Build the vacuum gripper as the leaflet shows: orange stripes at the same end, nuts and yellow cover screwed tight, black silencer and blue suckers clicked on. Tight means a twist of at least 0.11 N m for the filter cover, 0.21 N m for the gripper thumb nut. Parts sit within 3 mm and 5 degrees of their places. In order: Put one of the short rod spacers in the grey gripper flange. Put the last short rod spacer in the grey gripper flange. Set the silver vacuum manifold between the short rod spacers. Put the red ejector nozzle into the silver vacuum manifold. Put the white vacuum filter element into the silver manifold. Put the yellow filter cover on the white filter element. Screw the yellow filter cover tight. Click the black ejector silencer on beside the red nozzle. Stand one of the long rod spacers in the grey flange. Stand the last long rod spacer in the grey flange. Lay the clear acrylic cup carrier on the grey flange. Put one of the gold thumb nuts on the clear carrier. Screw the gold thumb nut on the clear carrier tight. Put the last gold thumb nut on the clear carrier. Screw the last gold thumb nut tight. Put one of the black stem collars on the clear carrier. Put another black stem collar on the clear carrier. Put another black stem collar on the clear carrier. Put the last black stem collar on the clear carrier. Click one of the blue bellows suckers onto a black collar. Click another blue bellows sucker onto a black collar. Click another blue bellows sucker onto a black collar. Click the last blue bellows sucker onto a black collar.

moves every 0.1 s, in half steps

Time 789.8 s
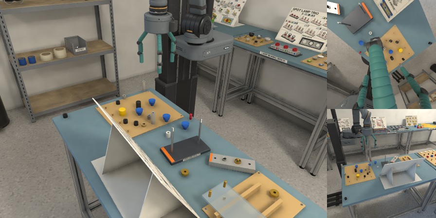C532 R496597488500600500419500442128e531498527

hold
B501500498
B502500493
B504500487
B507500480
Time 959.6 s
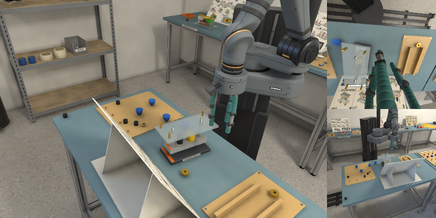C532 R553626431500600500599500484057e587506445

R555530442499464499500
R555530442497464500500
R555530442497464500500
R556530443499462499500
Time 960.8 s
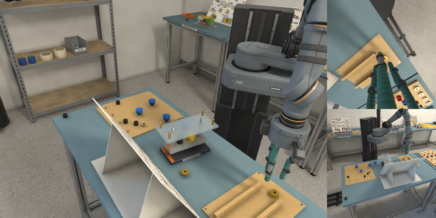C532 R590648392500600501576499565042e601522417

R523538475497478500500
R513536485499486499500e506532486
R504530493499494499500e500528492
R501518499e497512494
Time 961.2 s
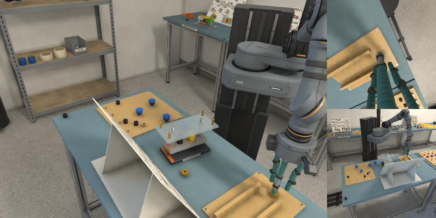C532 R593655388500600501568499573042e603529413

hold
hold
hold
hold
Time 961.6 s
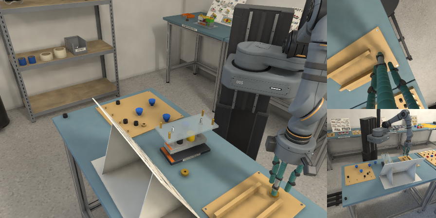C532 R593656388500600500568500573042e603529413

hold
R497508500
R496514501
R496522501
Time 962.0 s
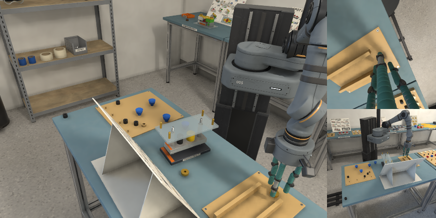C532 R593658388500600500568500573042e602531412

R497528500
R497526500
R499518499
R500508500
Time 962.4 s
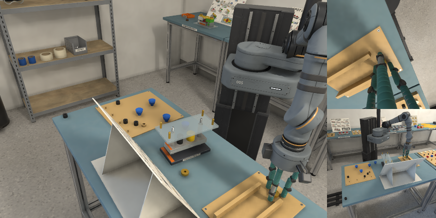C532 R592663388500600500568500573042e601535409

hold
hold
R500500500500498500477
hold
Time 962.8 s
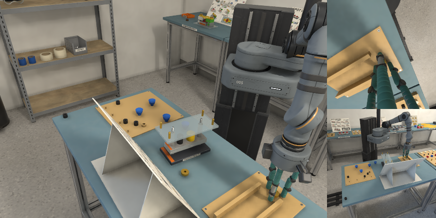C532 R592663388500600500568500573041e601535409

hold
hold
hold
hold
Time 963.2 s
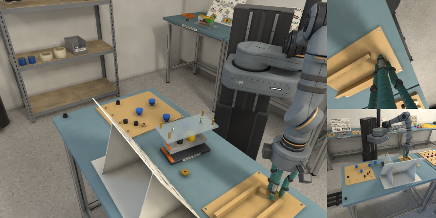C532 R592663388500600500568500574026e601535409

hold
hold
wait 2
R500492500
R499480501
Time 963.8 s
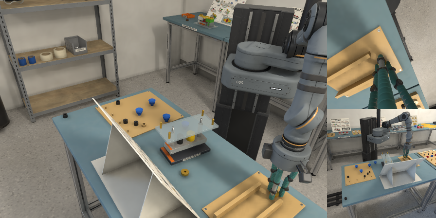C532 R592663388500600500568500574026e601534410

R496466507500494500500
R490456513500486500500
R481454521500480500500
R473458529501476501500
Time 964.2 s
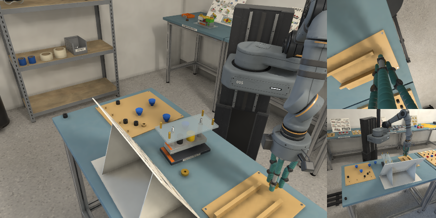C532 R590654391500600499561501580026e600527415

R465462539503470500500
R458462549503466500500
R454462553500466500500
R451462556500466500500
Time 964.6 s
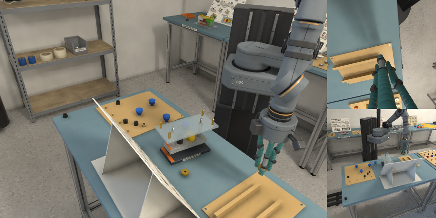C532 R581645401500600499540501592026e595518423

R449464557503464500500
R449464557503464500500
R451464556503464500500
R451464556503464500500
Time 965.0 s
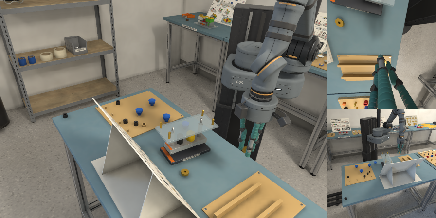C532 R571637413500600499513501599026e590511433

R449464557501464501500
R448464556501464501500
R449464557503462500500
R448464556503462500500
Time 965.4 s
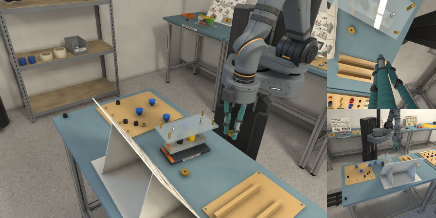C532 R561630424500600499489501599026e587505442

R448464556503464500500e496486534
R448464558503464500500e497492531
R448466558501464501500
R449468554501466501500
